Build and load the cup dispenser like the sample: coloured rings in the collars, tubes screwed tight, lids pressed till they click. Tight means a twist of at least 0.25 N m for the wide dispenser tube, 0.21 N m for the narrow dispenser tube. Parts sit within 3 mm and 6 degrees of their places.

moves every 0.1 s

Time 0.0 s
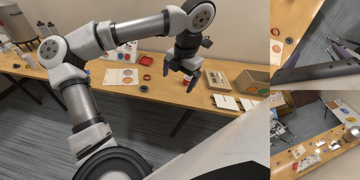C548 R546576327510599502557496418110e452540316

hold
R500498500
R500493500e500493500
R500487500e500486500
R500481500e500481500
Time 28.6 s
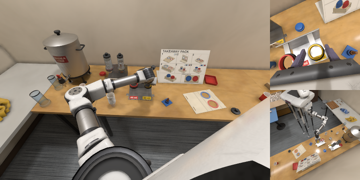C548 R529643395513582555597500477066e442591318

R496484498500499500500
R483477493500497500500
R469474489500494500500
R456472485500492500500
R449473481499491500500
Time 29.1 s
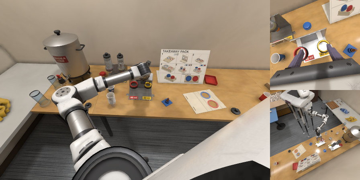C548 R517631391509582556599500485078e433585312

R444479477499489500500
R442486475499488500500
R441494473499488500500
R440500473499487500500
R441507472499487500500
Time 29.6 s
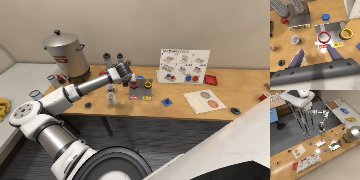C548 R486625378497583556600499507078e416583290

R445513473499487500500
R453517476499488500500
R462517481500490501500
R473514487500493501500
R483510492499496500500
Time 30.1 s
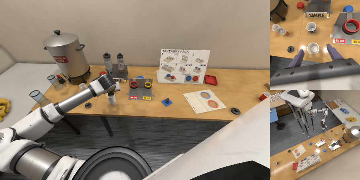C548 R462632366486583554597500526078e408587269

R492505496
R498501499500499500500
R500500500
hold
hold
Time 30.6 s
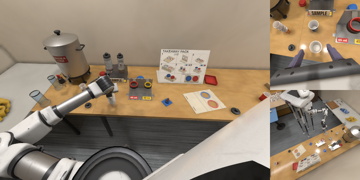C548 R460634365485583553596500528078e407588267

R499507502
R498514505
R498521508500501500500
R498524509
R498526509
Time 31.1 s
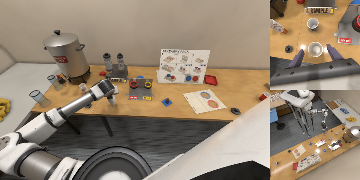C548 R459643369485583553596500527078e408592268

R497524508
R498520506e502506503
R498515504e502503503
R499507503e501502502
R500502501e501502501
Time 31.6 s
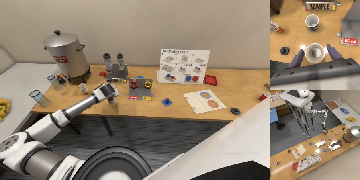C548 R458651371485583553596500527078e409596270

hold
hold
R500500500500500500473
hold
hold
hold
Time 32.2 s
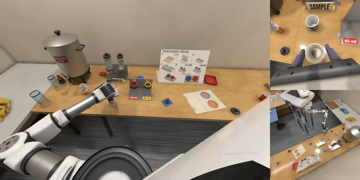C548 R458651371485583553596500527061e409596270

hold
hold
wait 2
R500491500
R502481500
R509470503500502500500
